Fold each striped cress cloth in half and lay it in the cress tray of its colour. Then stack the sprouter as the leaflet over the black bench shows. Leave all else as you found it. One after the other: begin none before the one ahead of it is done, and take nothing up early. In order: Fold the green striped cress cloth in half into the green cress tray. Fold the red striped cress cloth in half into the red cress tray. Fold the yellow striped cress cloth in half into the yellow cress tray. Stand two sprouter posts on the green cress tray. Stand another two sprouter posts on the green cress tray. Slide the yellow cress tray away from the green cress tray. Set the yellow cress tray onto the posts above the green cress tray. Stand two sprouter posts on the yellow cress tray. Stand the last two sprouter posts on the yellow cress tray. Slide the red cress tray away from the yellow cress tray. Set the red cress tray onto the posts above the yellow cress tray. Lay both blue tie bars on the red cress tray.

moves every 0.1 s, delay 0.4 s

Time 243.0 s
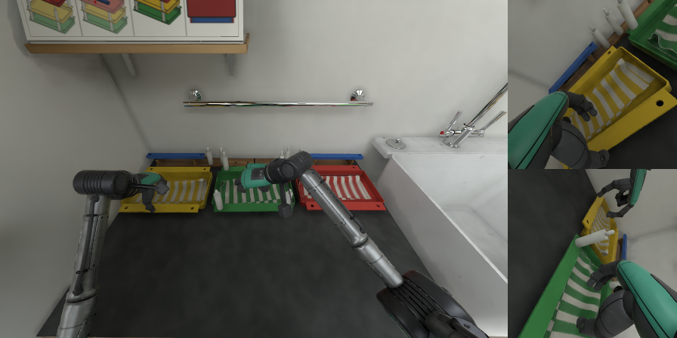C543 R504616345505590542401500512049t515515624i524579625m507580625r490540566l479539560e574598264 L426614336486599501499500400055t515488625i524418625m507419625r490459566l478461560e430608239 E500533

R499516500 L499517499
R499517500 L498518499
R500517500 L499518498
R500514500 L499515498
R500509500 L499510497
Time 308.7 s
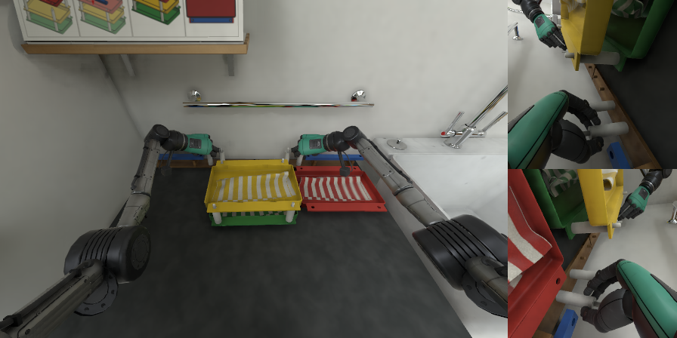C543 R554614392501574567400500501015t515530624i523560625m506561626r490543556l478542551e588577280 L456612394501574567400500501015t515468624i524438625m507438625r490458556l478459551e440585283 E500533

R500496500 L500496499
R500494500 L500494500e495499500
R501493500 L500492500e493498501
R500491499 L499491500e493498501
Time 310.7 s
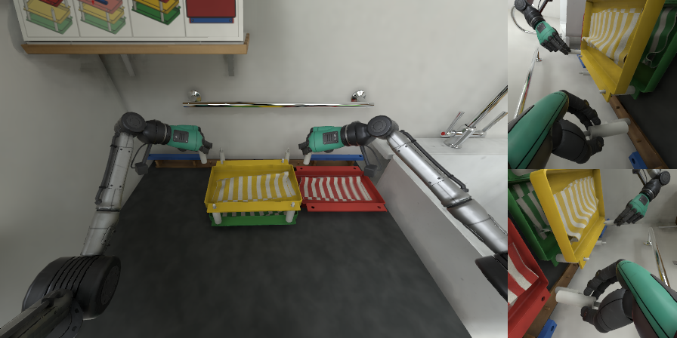C543 R554594371497574567400500495015t515531624i523560625m506561626r490543556l478542551e605575267 L456592373505574567400500508015t515468624i524438625m507438625r490458556l478459551e427592272 E500533

R495489468500495500500 L504489466500505500500
R494494470500495500500 L505493468499505500500e499509487
R492497471499495500500 L507496469499505500500e501509487
R489498471499495500500 L511498469499505500500e502509485
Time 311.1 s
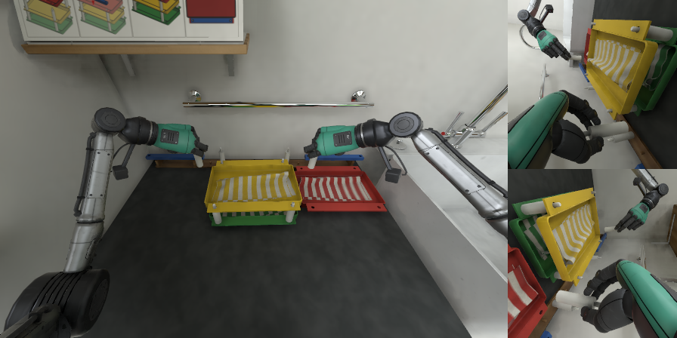C543 R553587357492574567401500488015t515531624i523560625m506561626r490543556l478542551e613573259 L457584359509574567401500514015t515468624i524438625m507438625r490458556l478459551e423594267 E500533

R486498471500495500500 L513498468500505500500
R483498471500495500500 L515498468500505499500
R482499471500495501500 L516498470499505499500
R482499474499495501500e506494492 L517499473499505500500
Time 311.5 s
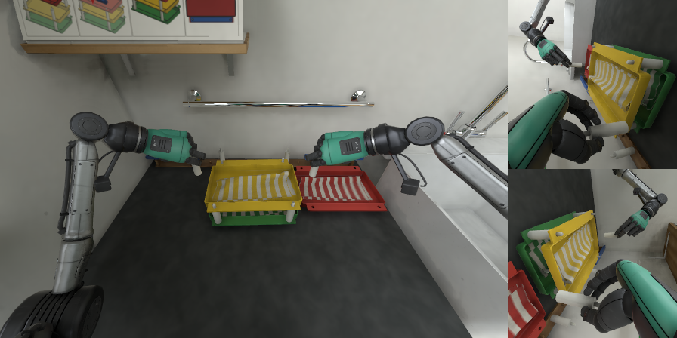C543 R549584344488574566402500481015t515531624i523560625m506561626r490543556l478542551e618570252 L459582345514574566402500521015t515468624i524438625m507438625r490458556l478459551e422598261 E500533

R484500477499496500500 L516499476500505500500
R486499482500496500500 L514500480500504500500
R488500485500496500500 L511500484500503500500
R489501487500497500500 L510501487499503500500
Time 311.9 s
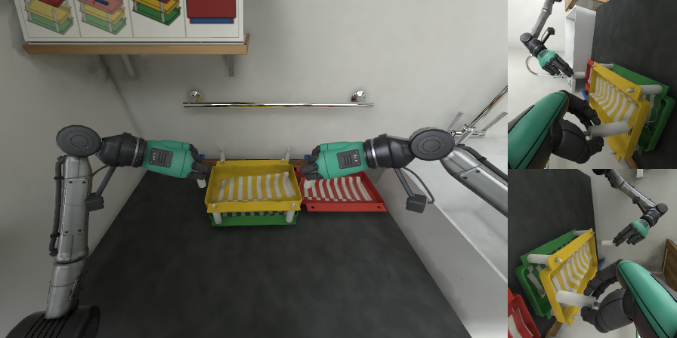C543 R542584333483574565403500475015t515531624i523560625m506561626r490543556l478542551e621568247 L466581333518574565404500527015t515468624i524438625m507438625r490458556l478459551e423601254 E500533

R490503489500498500500 L509502489
R492504491500498500500t500511497m500493497 L508503491500502500500e505504495
R493503493 L507504493
R495503495500499500500 L506503496500501500500
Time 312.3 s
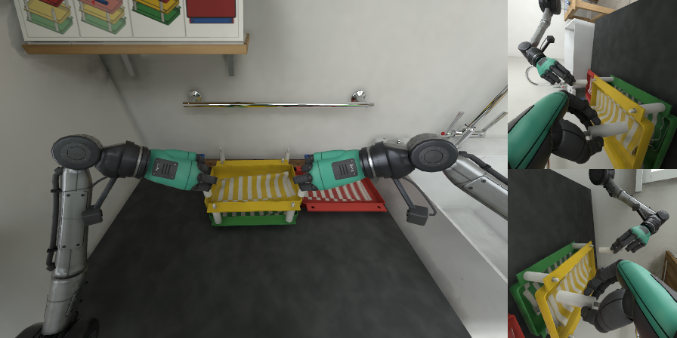C543 R537584326480574564405500470015t515531624i523560625m506561626r490543556l478542551e622567245 L471581325521574564405500532015t515468624i524438625m507438625r490458556l478459551e423603250 E500533

R496503497500499500500 L504503498
L502502499500501500500
hold
hold
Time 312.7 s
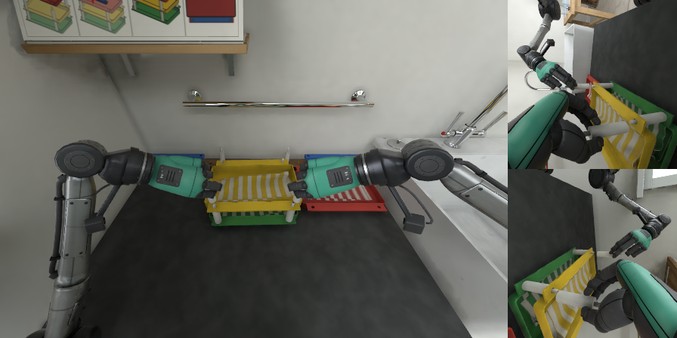C543 R533585322478574564405500468015t515530624i523560625m506561626r490543556l478542551e622567245 L474583321523574563406500534015t515468624i524438625m507438625r490458556l478459551e425605248 E500533

hold
R499500500 L500501499499500500500
R498501500 L499502499498500500500
R497502500 L498503499498500500500
R497502500 L498503499498500500500
hold
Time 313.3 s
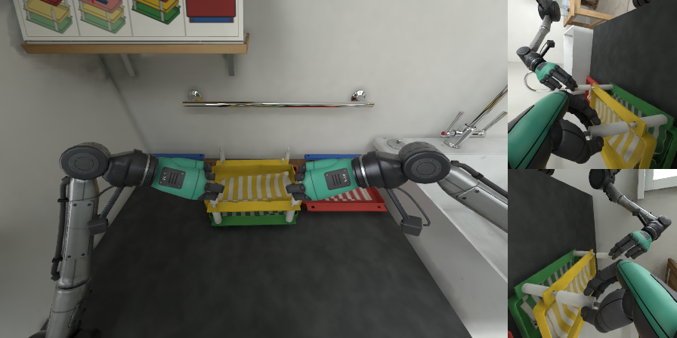C543 R532586322478574563406500467015t515530624i523560625m507561626r490543556l478542551e622568245 L475583321523574563406500535015t515468624i524438625m507438625r490458556l478459551e425605247 E500533

hold
R500499500
hold
hold
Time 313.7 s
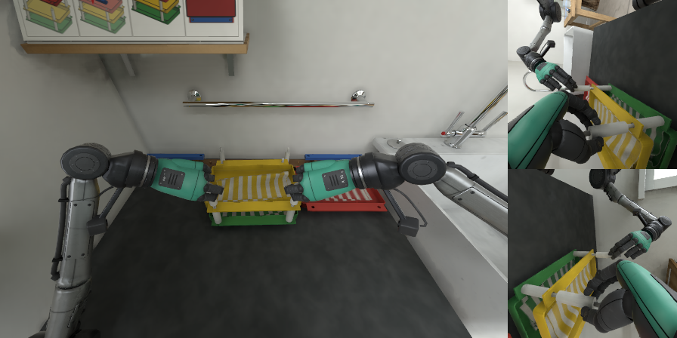C543 R532587322478574563406500467015t515530624i523560625m507561626r490543556l478542551e621569245 L475585321523576561406500535015t515468624i524438625m507438625r490458556l478459551e425605247 E500533

R500500500 L500501501
L500502501
R500502500 L500502501
R500502500 L500502500
R500503500 L500503500t500491497r500499499
R500503500 L500504500
R500504500 L500503500
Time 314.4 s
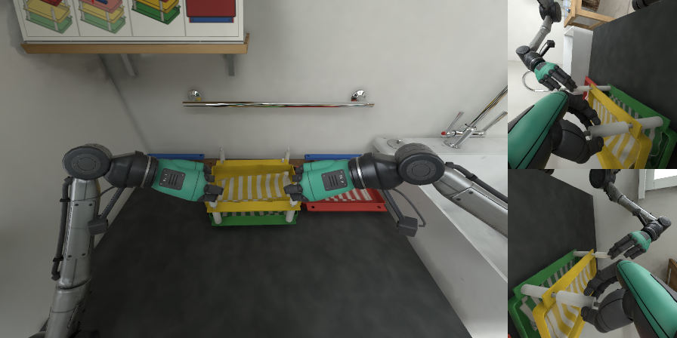C543 R531587322478574563406500467015t515530624i523560625m507561626r490543556l478542551e621569245 L475585321523576561406501535015t515468624i524438625m507438625r490458556l478459551e425605247 E500533

R500503500 L500503499
hold
hold
hold
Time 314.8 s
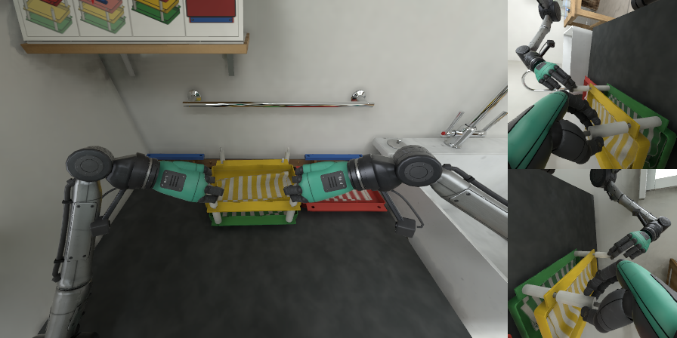C543 R531588322478574563406500467015t515530624i523560625m507561626r490543556l478542551e621569245 L475587321523576561406501535015t515468624i524438625m507438625r490457556l478459551e425605246 E500533

R500501499 L500501500
R500502500500500499500 L500502500
R500503500 L500503500
R499503500500500499500 L500503500
R499504499 L500503500
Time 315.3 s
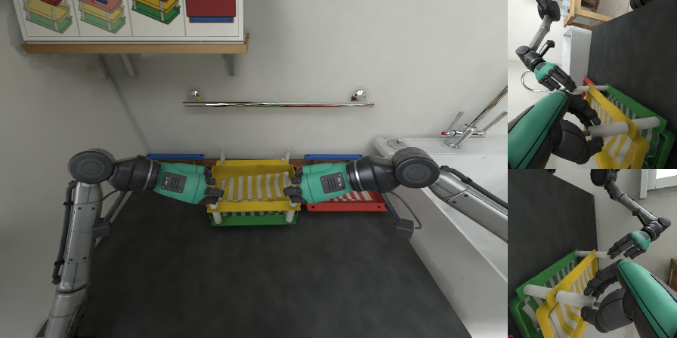C543 R531589322478574563406500467015t515530624i523560625m507561626r490543556l478542551e621569245 L475587321523576561406501535015t515468624i524438625m507438625r490457556l478459551e424605245 E500533

R499502500500500499500 L500502499501500500500
R500501500 L500501499
L500501500
hold
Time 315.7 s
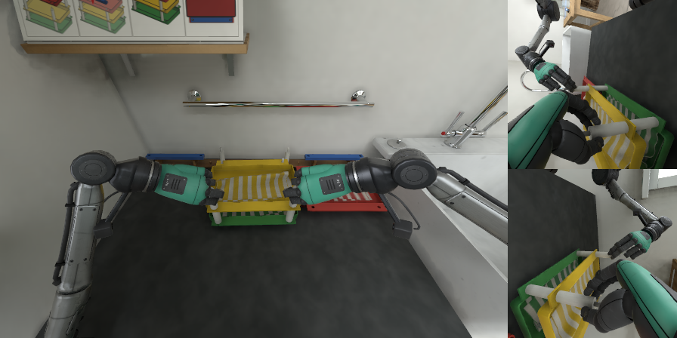C543 R531590322479575563406501467015t515530624i523560625m507561626r490543556l478542551e621570245 L475589321523576561406501535015t515468624i524438625m507438625r490457556l478459551e424606245 E500533

hold
Ri500496499
Rt500506499i500498500m500497499 Lt500496499i500502500m499503499
Rt500501500i499500500m500499500 Lt500499500i500501500m500501500
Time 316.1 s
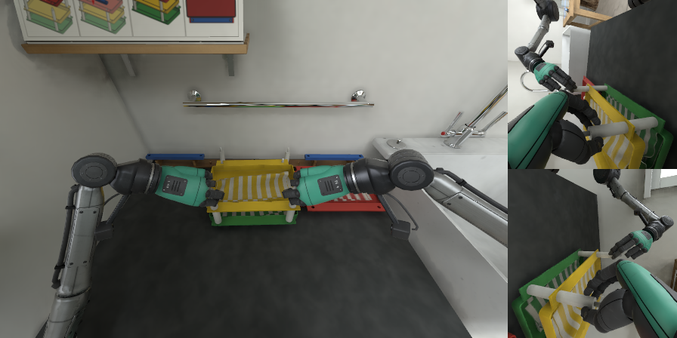C543 R531591322479575563406502467015t515530624i523560625m507560626r490543556l478542551e621570245 L475589321523576561406500535015t515468624i524438625m507438625r490457556l478459551e424606244 E500533

Rt500499500i500501500m500501500 Lt500501500i500499500m500499500
Rt500499500i500502500m500502500 Lt500501500i500498500m501498500
Rt500498500i500503500m500502500 Lt500502500i500497500m500497500
Rt500498500i500503500m500503500 Lt500503500i500497500m500497500
Rt500493500i500508500m500509500r500498504l500499503 Lt500507500i500493500m500492500r500501504l500500502
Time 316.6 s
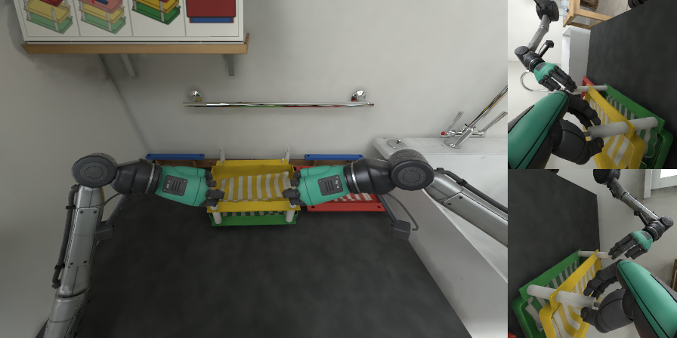C543 R531591322479575563406502467016t515529625i523560625m507561626r490543556l478542551e621570245 L475589321523576561406500535017t515470624i524438625m506438625r490457556l478459551e424606244 E500533

Ri500509500m500509499r500499503 Li500493500l500501503
Rr500498507l501498506 Lt500505500r500502507l501502506
Rr500500504l500499503 Lm500498500
Rr500500504l500500503 Lr499499503l500500503
Rr500500502l500500502 Lr500500502l500500502
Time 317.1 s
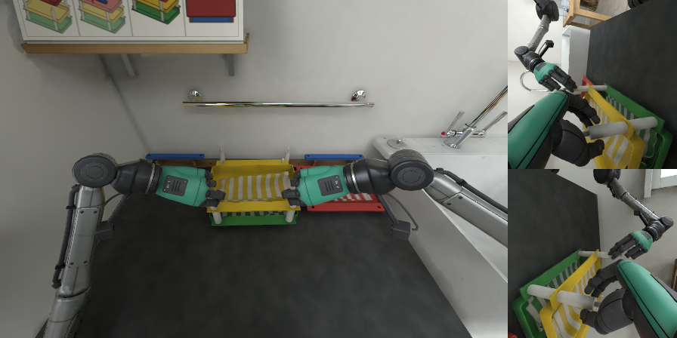C543 R531591322479575563406502467025t514526625i523565625m507566626r490543557l478542551e621570245 L475589321523576561406500535026t514474624i524433625m507433625r490457557l478459552e424606244 E500533

Rr500500502 Lr500500502l500500502
hold
Rr500499501l500500501 Lr500501501
Rr500499501 Lr500501501
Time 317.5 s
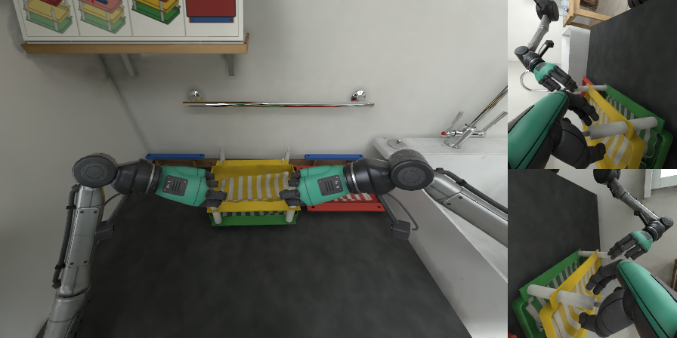C543 R531591322479575563406502467036t514521625i523572625m507572625r490541563l478540557e621570245 L475589321523576561406500535035t514478624i524428625m507428625r490458563l478460558e424606244 E500533

hold
Rl501499501
R500497500r500500501 L500497500
R500493500 L500493500
R500489499 L500489500
R500487499 L500487500
R500485500 L500485500
R500483501 L500483501
